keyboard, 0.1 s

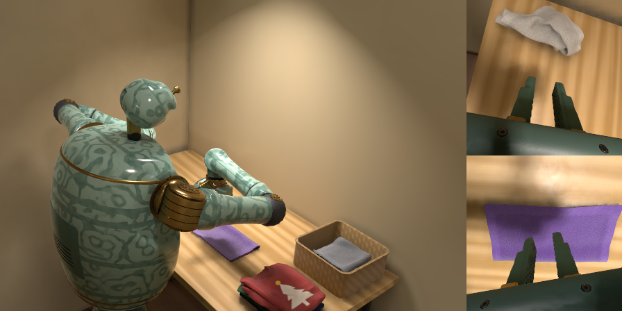R -11 913 1476, 1 100 2, -82 0 57, 24. L -345 882 1778, -27 80 53, 79 -13 59, 24. Base. Camera 1041, 2 42 91, 100 -6 0

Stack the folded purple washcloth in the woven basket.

R> a2 w3 e2 L> a10 f1 w6 i1 j1
